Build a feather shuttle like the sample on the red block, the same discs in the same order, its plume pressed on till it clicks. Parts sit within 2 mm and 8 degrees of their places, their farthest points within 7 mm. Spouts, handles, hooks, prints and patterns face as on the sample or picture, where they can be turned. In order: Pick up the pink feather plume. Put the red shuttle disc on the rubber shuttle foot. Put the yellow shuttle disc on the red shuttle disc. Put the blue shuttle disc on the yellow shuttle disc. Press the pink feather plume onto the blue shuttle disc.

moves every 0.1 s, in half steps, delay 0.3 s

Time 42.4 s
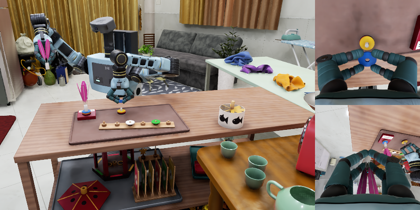C522 R369567539527579445590500544000t519495630i519508631m481510632r481489632e336550639 L457615526500600500400500493013t519514608i519485608m481485608r481514608e518580568

L503506473e489488495
L504514471
L503518477
Ri500496498 L503522490
L500520498
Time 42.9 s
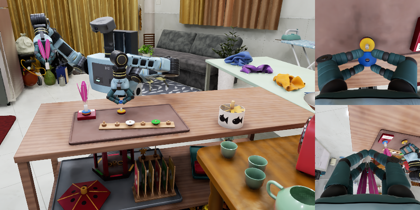C522 R369567539527579445590500544000t519495630i519508631m481510632r481489632e336550639 L457616523500600500400500493013t519514608i519485608m481485608r481514608e517579567

L500520502
L500518502
L500520502t500499500m500503498r500496497
L498522502
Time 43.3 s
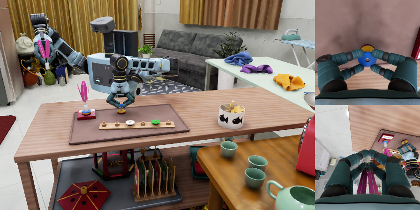C522 R369567539527579445590500544000t519495630i519508630m481510632r481489632e336550639 L457619521500600500400500493013t519514608i519485608m481485608r481514608e517580567

Ri500497499 L498522502
L498520502
hold
hold
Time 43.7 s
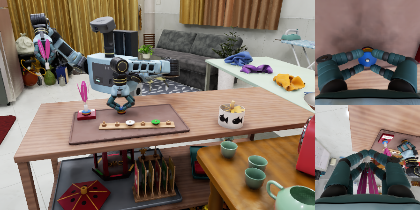C522 R369567539527579445590500544000t519495630i519508630m481510632r481489632e336550639 L457623521500600500400500493013t519515609i519485608m481485608r481514608e517582567

Lt500498500i500503499r500498500
hold
L500502502
hold
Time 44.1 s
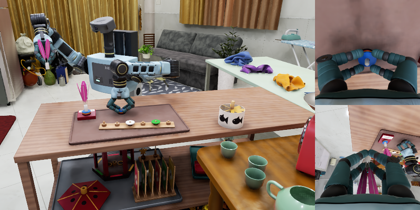C522 R369567539527579445590500544000t519495630i519508630m481510632r481489632e336550639 L457625521500600500400500493013t519515609i519485608m481485608r481513607e518582567

hold
hold
Lt500498499m500503499r500499500
Lt500499500i500501500m500501500
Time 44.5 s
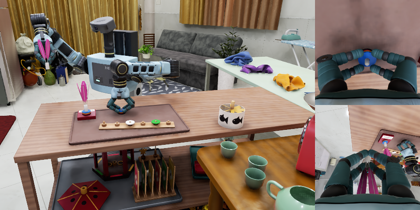C522 R369567539527579445590500544000t519495630i519508630m481510632r481489632e336550639 L457625521500600500400500493013t519514609i519485609m481485608r481513607e518582567

Lt500501500i500499500m500499500r500501500
Lt500503500i500497500m500497500r500503500
Lt500505500i500495500m500495500r500505500
Lt500511500i500489501m500489501r500512502
Lt500511500i500489501m500489502r500514504
Lt500506500i500493501m500494501r500509503
Lt500501500i500498500r500503501
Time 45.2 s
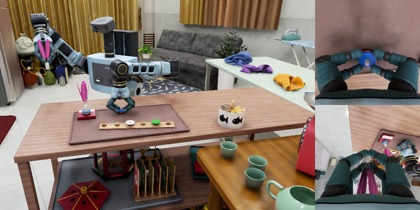C522 R369567539527579445590500544000t519495630i519508630m481510632r481489632e336550639 L457625521500600500400500493024t519520609i519481609m481480609r481518607e518582567

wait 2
L500492502
L500480502
L500460502
L498440502
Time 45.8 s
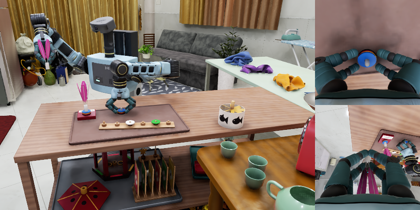C522 R369567539527579445590500544000t519495630i519508630m481510632r481489632e336550639 L457625521500600500400500493034t519525609i519475609m481475610r481525609e518582567

L499426504
L499422504
L500434504
L500450502
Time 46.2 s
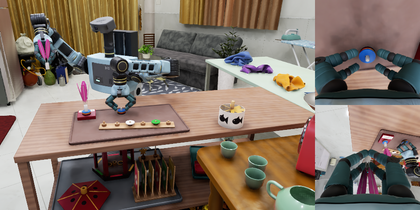C522 R369567539527579445590500544000t519495630i519508630m481510632r481489632e336550639 L457619521500600500400500493034t519525609i519475609m481475610r481525609e516580567

L500470502
Le494486501
hold
hold
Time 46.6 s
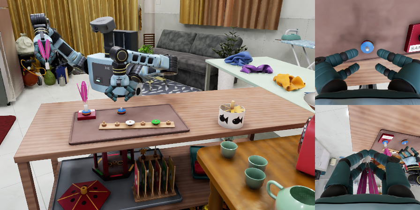C522 R369567539527579445590500544000t519495630i519508630m481510632r481489632e336550639 L457609521500600500400500493034t519525609i519475609m481475610r481525609e515577567

hold
hold
hold
B500500502
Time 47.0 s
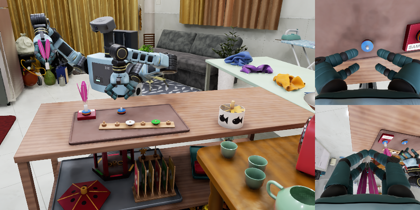C522 R369567539527579445590500544000t519495630i519508630m481510632r481489632e336550639 L457608521500600500400500493034t519525609i519475609m481475610r481525609e514575567

B500500505
B500500507
B500500509
B500500512
B500500514
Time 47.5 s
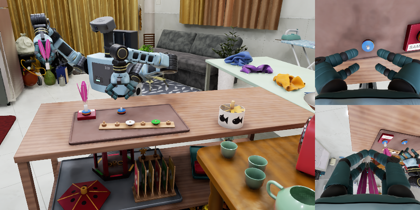C522 R371567538527579445589500545000t519495630i519508630m481510632r481489632e336550638 L459608521500600500400500492034t519525609i519475609m481475610r481525609e516575568

B500500515
B500500515
B500500516
B500500517
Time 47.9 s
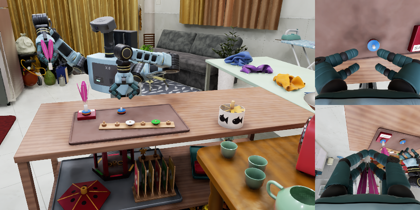C522 R375567536529579446588500548000t519495630i519508630m481510632r481489632e337550634 L464608522500600500401500489034t519525609i519475609m481475610r481525609e519575571

B500500517
B500500516
B500500515
B500500514
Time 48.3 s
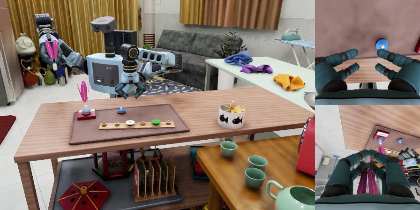C522 R381567533532579448585500553000t519495630i519508630m481510632r481489632e339550629 L471608524500600500401500484034t519525609i519475609m481475610r481525609e523575576

B500500512
B500500510
B500500508
B500500506
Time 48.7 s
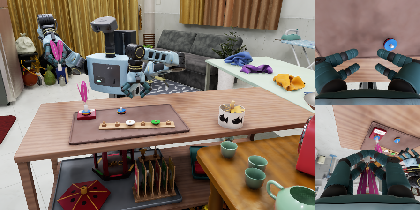C522 R387567531534579449583500556000t519495630i519508630m481510632r481489632e340550625 L477608526500600500402500479034t519525609i519475609m481475610r481525609e527575580

hold
B500500502
B500500502
B500500504
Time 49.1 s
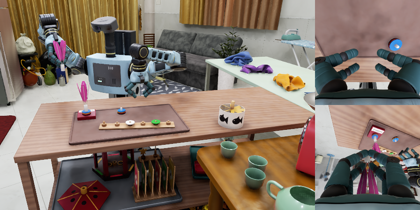C522 R390567531535579450581500558000t519495630i519508630m481510632r481489632e341550624 L480608527500600500403500477034t519525609i519475609m481475610r481525609e528575582

B500500507
B500500510
B500500512
B500500513
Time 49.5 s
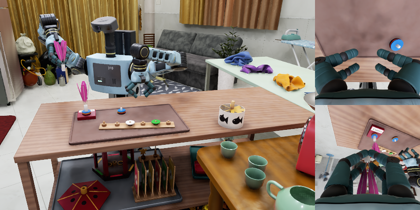C522 R391567530536579450581500559000t519495630i519508630m481510632r481489632e341550623 L481608528500600500403500476034t519525609i519475609m481475610r481525609e529575583

B500500515
B500500516
B500499516
B500499516
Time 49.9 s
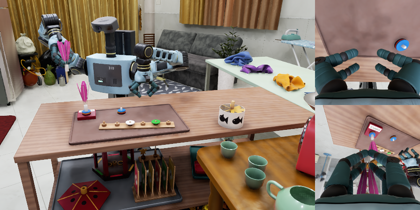C522 R396567529538579452579500562000t519495630i519508630m481510632r481489632e343550619 L486608530500600500404500473034t519525609i519475609m481475610r481525609e532575587

B500500517
B500500517
B500500515
B500500513
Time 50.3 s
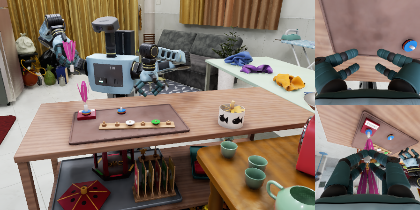C522 R402567527540579454575500566000t519495630i519508630m481510632r481489632e345550615 L492608533500600500405500468034t519525609i519475609m481475610r481525609e536575593

B500500512
B500500510
B500500508
B500500506
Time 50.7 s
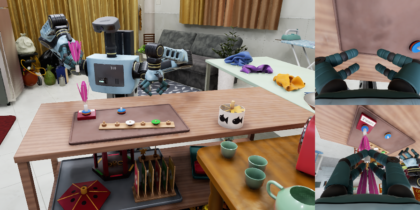C522 R408567526542579455572500569000t519495630i519508630m481510632r481489632e347550611 L497608536500600500407500464034t519525609i519475609m481475610r481525609e538575597

hold
B500500501
B500500502
B500500505
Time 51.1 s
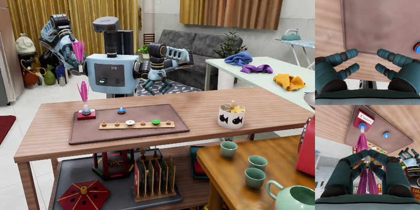C522 R411567526543579456571500571000t519495630i519508630m481510632r481489632e347550610 L500608537500600500408500462034t519525609i519475609m481475610r481525609e539575599

B500500508
B500500510
B500500512
B500500513
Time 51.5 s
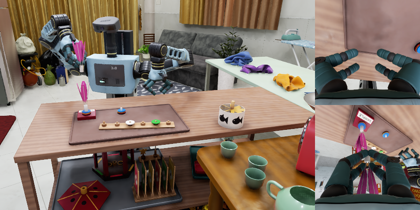C522 R412567526543579457570500571000t519495630i519508630m481510632r481489632e348550609 L501608538500600500408500461034t519525609i519475609m481475610r481525609e540575601

B500500515
B500500516
B500500516
B500500516
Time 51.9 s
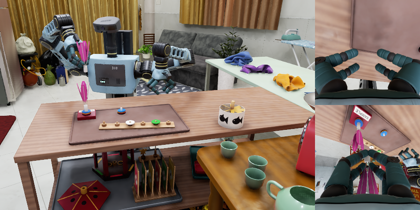C522 R417567525545579458567500574000t519495630i519508630m481510632r481489632e350550606 L506608541500600500410500457034t519525609i519475609m481475610r481525609e542575605

B500500517
B500500516
B500500515
B500500513
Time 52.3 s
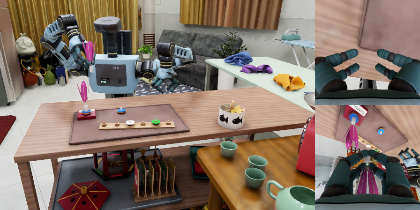C522 R424567525547579461564500577000t519495630i519508630m481510632r481489632e353550602 L512608545500600500412500453034t519525609i519475609m481475610r481525609e545575611

B500500512
B500500509
B500500507
B500500505
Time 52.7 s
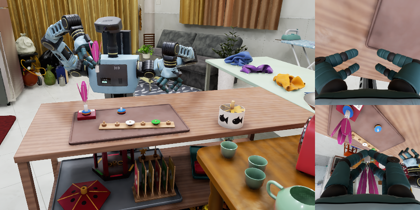C522 R430567525549579463560500580000t519495630i519508630m481510632r481489632e355550599 L517608548500600500414500449034t519525609i519475609m481475610r481525609e547575616

hold
B500500501
B500500503
B500500507
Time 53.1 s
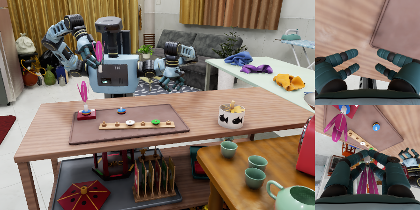C522 R433567525549579464559500581000t519495630i519508630m481510632r481489632e356550597 L519608550500600500415500447034t519525609i519475609m481475610r481525609e548575618

B500500510
B500500512
B500500514
B500500515
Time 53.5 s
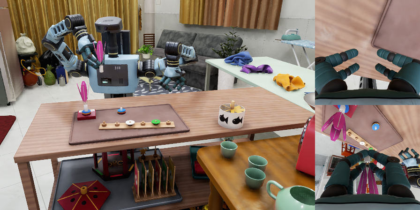C522 R434567525550579465557500582000t519495630i519508630m481510632r481489632e358550596 L520608551500600500416500446034t519525609i519475609m481475610r481525609e548575620

B500500516
B500500516
B500500516
B500500515
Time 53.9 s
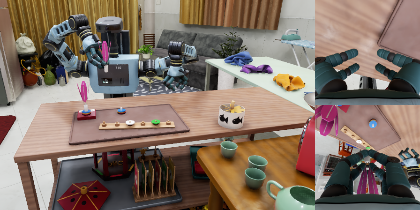C522 R440567525551579467554500584000t519495630i519508630m481510632r481489632e360550593 L525608555500600500418500443034t519525609i519475609m481475610r481525609e550575625

B500499513
B500499511
B500500509
B500501506
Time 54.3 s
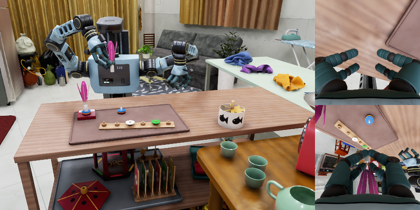C522 R447567526553579469550500587000t519495630i519508630m481510632r481489632e363550590 L530608560500600500421500439034t519525609i519475609m481475610r481525609e551575631

B500500503
hold
hold
hold
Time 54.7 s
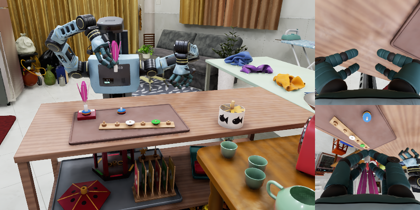C522 R450567526554579470548500588000t519495630i519508630m481510632r481489632e365550589 L532608562500600500422500437034t519525609i519475609m481475610r481525609e552575633

hold
R498500502
R500510500
R502526498500502500500
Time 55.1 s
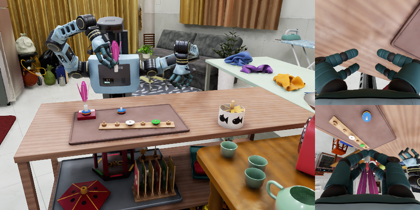C522 R449567526554579470548500588000t519495630i519508630m481510632r481489632e365550589 L532608562500600500422500437034t519525609i519475609m481475610r481525609e552575633

R507556493500504498500
R511586491
R511612489500504498500
R509626491500504498500
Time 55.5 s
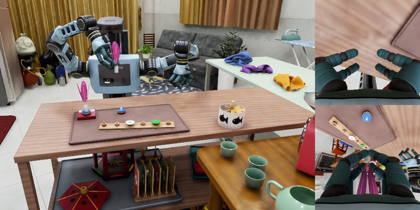C522 R450569526554579470548501588000t519495630i519508630m481510632r481489632e364551588 L532608563500600500422500437034t519525609i519475609m481475610r481525609e552575633

R507624495500504498500
R506614497
R502588500
R498562502
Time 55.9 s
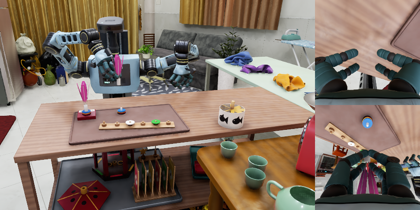C522 R452587524554578469550500586000t519495630i519508630m481510632r481489632e361554585 L532608562500600500422500437034t519525609i519475609m481475610r481525609e552575633

R498540502
R498526502
R498516502
hold
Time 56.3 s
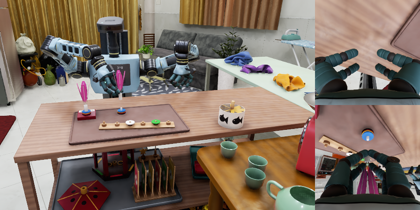C522 R453601523554578468551500586000t519495630i519508630m481510632r481489632e359557583 L532608562500600500422500437034t519525609i519475609m481475610r481525609e552575633

hold
hold
hold
hold
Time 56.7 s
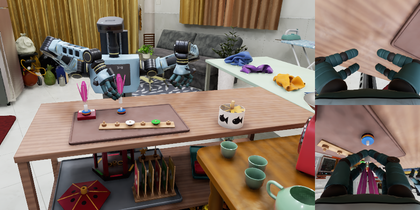C522 R453604523554578468551500586000t519495630i519508630m481510632r481489632e359557583 L532608563500600500422500437034t519525609i519475609m481475610r481525609e552575633

hold
R496498500
hold
hold
R496500502
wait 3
R500502502502502500500
R502506504
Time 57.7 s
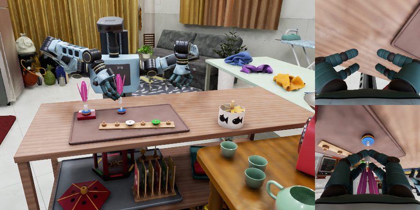C522 R453604523554578468551500586000t519495630i519508630m481510632r481489632e359557583 L532608563500600500422500437034t519525609i519475609m481475610r481525609e552575633

R502514504
R500520504
R498522502
R498522502
R498520502
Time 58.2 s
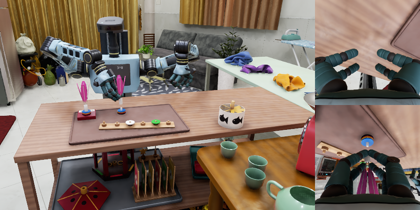C522 R453606523553579469552499586000t519495630i519508630m481510632r481489632e360558583 L532608563500600500422500437034t519525609i519475609m481475610r481525609e552575633

R498518502
R498520502
R498520502
R498516502
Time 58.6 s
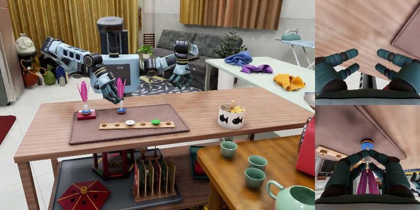C522 R453610523553579469552499586000t519495630i519508630m481510632r481489632e359558582 L532608563500600500422500437034t519525609i519475609m481475610r481525609e552575633

hold
hold
hold
hold
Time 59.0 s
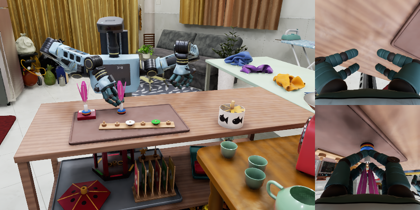C522 R453612524553579469552499586000t519495630i519508630m481510632r481489632e360559582 L532608562500600500422500437034t519525609i519475609m481475610r481525609e552575633

R498504500
R498510500e504500500
R498514500e506500497
R498518502e504502498
R498520502e503506496
R498524500e505508493
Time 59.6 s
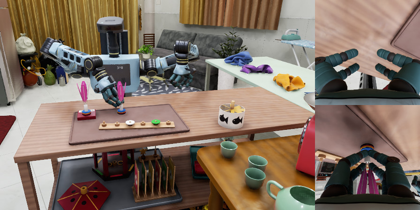C522 R453613523553578469552499586000t519495630i519508630m481510632r481489632e360559582 L532608563500600500422500437034t519525609i519475609m481475610r481525609e552575633

R498528500e505508493
R498532500e507508493
R498536500
R500538500
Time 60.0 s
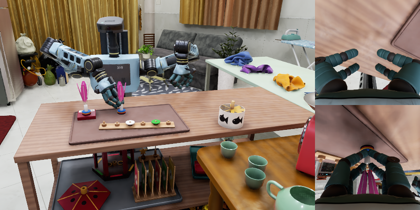C522 R453614523554578468552499586000t519495630i519508630m481510631r481490631e360559581 L532608563500600500422500437034t519525609i519475609m481475610r481525609e552575633

R498538500
hold
hold
hold
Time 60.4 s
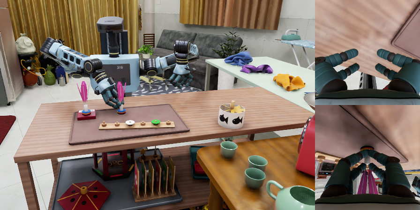C522 R454615523555576467552500586000t519495630i519508630m481509631r481490631e359559581 L532608563500600500422500437034t519525609i519475609m481475610r481525609e552575633

R498526500
R498514500
R498504500
R496494500
R496488502
